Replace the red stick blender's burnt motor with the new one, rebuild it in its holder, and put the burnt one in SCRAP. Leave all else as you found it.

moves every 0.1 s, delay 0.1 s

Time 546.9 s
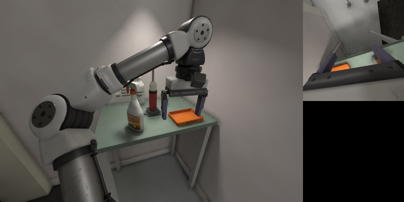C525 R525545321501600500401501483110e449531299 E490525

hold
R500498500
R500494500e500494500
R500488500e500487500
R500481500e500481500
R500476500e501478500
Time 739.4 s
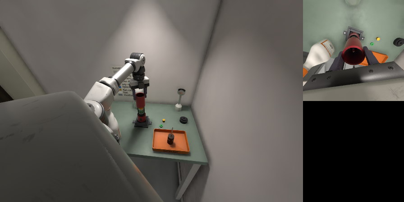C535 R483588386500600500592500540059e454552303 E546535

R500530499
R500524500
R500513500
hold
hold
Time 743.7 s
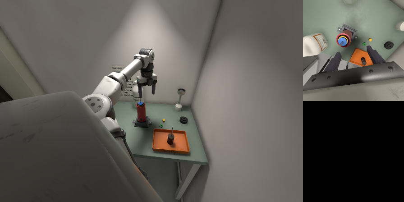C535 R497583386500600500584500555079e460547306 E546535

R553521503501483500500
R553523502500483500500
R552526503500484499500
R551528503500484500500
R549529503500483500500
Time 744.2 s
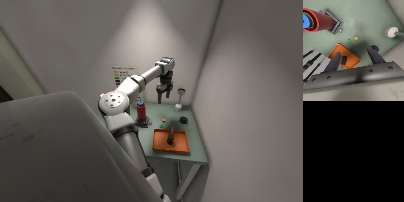C535 R523594388500600500565500576079e470550314 E546535

R549530502501483500500
R547533502501484500500
R546534503501484500500
R544537503500483499500
R541539502500483499500
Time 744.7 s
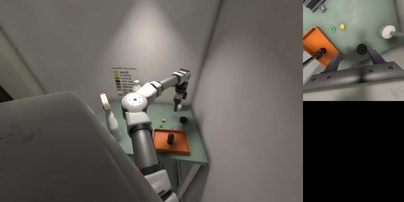C535 R548610389499600500540500592079e484556322 E546535

R537543502501484500500
R531544502501485500500
R521539501500487500500
R511530501500490500500
R504516500
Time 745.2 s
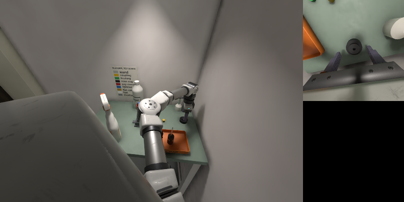C535 R563631389500600499514501599079e497566328 E546535

hold
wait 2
R500500500
hold
R500506500
R500517500
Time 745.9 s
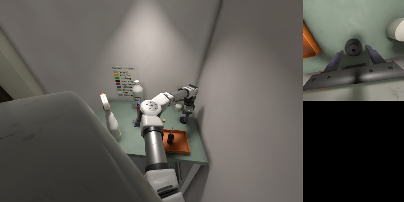C535 R564634389500600500512500599079e498568328 E546535

R500524500
R500523500
R500515500
R500507500
hold
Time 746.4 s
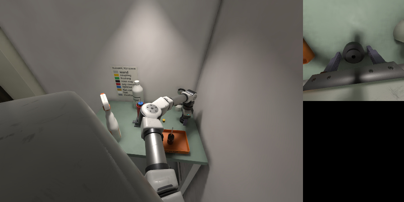C535 R564643389500600500512501599079e498572329 E546535

hold
hold
R500500500500500500473
hold
hold
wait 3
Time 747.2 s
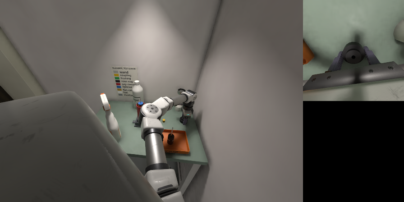C535 R564643389500600500512500599060e498573329 E546535

hold
hold
R499487500500498500490
R497473500501495500500
R489460499501491500500e488482496
R480455498500488500500
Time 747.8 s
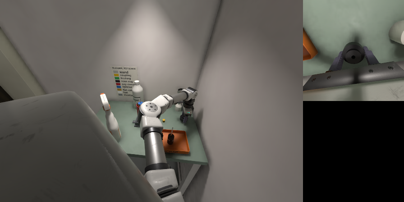C535 R563636389500600501508500600059e497570328 E546535

R471454499499486499500
R466457498499485500500
R462460498500485500500
R461462498500486500500
R459464498500486500500
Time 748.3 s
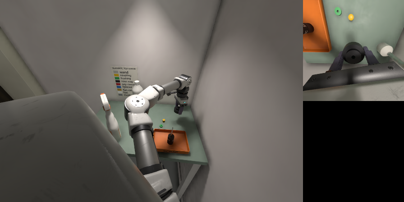C535 R547615389500600501483500598059e486559324 E546535

R458465497499485500500
R456467498500485500500
R455468498500485500500
R454470498500486500500
R454471497499485500500
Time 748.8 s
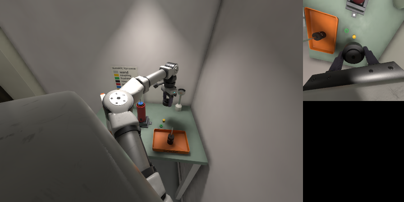C535 R525598388500600500458500591059e473549315 E546535

R453472497500485500500
R452474497500485501500e481496485
R450476498500486501500e481502487
R450480498499486500500e484501488
R451486498500486500500e485496487
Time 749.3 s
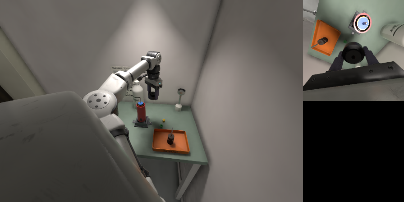C535 R500584386500600500436500577059e463545307 E546535

R454492497500487500500e485498487
R466503498500490501500
R480511499500493501500
R492510500500496500500
R498504500
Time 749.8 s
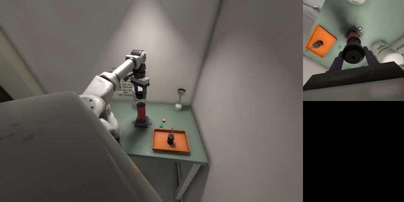C535 R483584386500600500423500564059e456545302 E546535

R500500500500500500500
hold
R501502500
R500509500
R500516500
